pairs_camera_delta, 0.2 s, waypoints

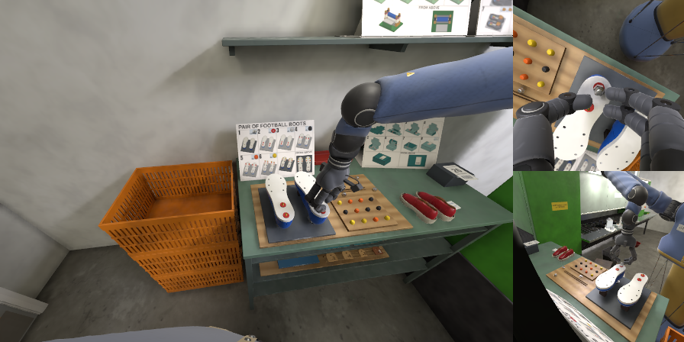R 238 117 612, 0 77 63, -86 32 -39, 17, tips 0 -21 159, 15 19 160, -15 18 160. Base. Camera 639, 0 -77 -64

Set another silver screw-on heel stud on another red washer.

position x=+25 y=-22 z=+12 rotation rx=+0.0 ry=+0.3 rz=+0.0 grip=-1 thumb thumb_x=+0 thumb_y=+0 thumb_z=+0 index index_x=+0 index_y=+0 index_z=+1 middle middle_x=+0 middle_y=+0 middle_z=+0 | base forward=+0 left=-1 turn_left=+0.0
